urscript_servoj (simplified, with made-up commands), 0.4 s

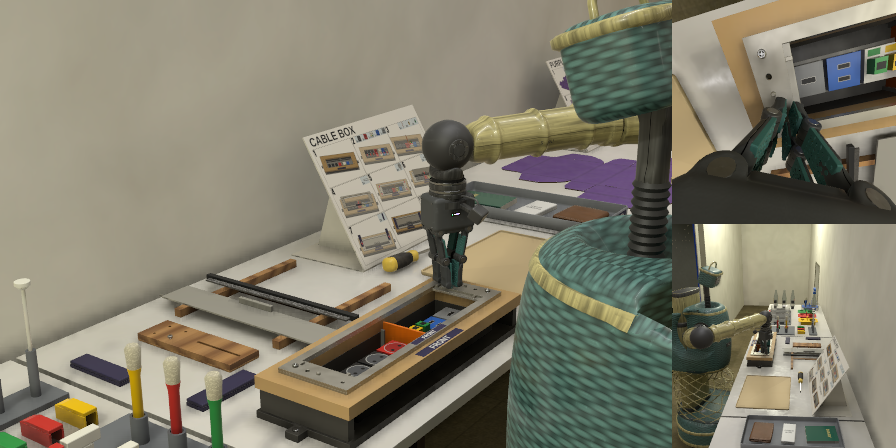R joints 120 50 78 126 113 89 88, 549 -145 94, -1 0 -100, 24 97 -1, 7. Torso joints 366. Base. Camera -620 964 698, 77 -57 -30, -60 -80 -2
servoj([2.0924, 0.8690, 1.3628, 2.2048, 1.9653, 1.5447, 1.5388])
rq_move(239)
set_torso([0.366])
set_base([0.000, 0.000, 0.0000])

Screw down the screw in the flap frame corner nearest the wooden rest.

servoj([2.1674, 0.8368, 1.2711, 2.1904, 1.9877, 1.4891, 2.3565])
rq_move(255)
